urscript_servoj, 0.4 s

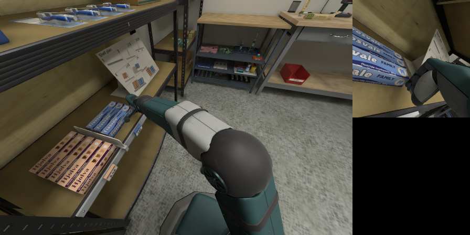R joints -73 28 88 5 0, 250 687 670, 11 36 -93, 27 89 37, 0, tips 21 44 80, 18 46 124, 6 43 74. Torso joints 179. Base. Head 35 49. Camera 4 218 1129, 54 38 -75, 58 -81 0
servoj([-1.2799, 0.4969, 1.5302, 0.0848, 0.0019])
rq_move(255)
set_thumb([0.021, 0.044, 0.080])
set_index([0.018, 0.046, 0.124])
set_middle([0.006, 0.043, 0.074])
set_torso([0.179])
set_base([0.000, 0.000, 0.0000])
set_head([0.6181, 0.8489])

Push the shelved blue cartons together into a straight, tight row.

servoj([-1.2893, 0.7048, 1.1713, 0.2580, -0.0026])
set_thumb([0.022, 0.044, 0.080])
set_index([0.017, 0.049, 0.125])
set_head([0.6171, 0.8489])
